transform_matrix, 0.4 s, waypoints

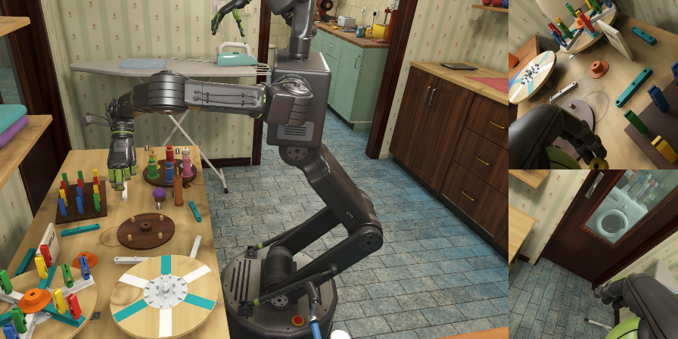R 287 -401 1206, 0 0 -100, 100 0 0, 96, tips 15 -12 123, 21 106 124, 4 106 125, -13 107 122, -28 104 102. L 526 246 855, 1 1 -100, 23 -97 0, 13, tips 15 -31 124, 24 -58 125, 6 -60 126, -10 -40 60, -21 -39 54. Base. Camera 99 1139 1437, 3 -87 -49, -100 -6 5
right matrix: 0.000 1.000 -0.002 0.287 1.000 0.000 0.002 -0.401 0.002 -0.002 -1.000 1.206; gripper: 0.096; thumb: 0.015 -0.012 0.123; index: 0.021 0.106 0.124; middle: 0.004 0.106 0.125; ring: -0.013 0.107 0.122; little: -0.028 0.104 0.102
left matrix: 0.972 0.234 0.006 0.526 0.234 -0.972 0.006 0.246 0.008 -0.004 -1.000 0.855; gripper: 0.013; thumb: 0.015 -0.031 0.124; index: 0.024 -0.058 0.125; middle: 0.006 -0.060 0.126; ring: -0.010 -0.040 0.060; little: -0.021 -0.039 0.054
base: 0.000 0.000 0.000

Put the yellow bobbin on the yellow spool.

right matrix: 0.000 1.000 0.000 0.288 1.000 0.000 0.001 -0.401 0.001 0.000 -1.000 1.206
left matrix: 0.999 -0.045 -0.002 0.519 -0.045 -0.999 0.004 0.194 -0.002 -0.004 -1.000 0.876; gripper: 0.000; thumb: 0.015 -0.035 0.123; index: 0.024 -0.056 0.125; middle: 0.006 -0.056 0.124; ring: -0.010 -0.041 0.058; little: -0.021 -0.040 0.053
base: -0.001 0.000 0.000
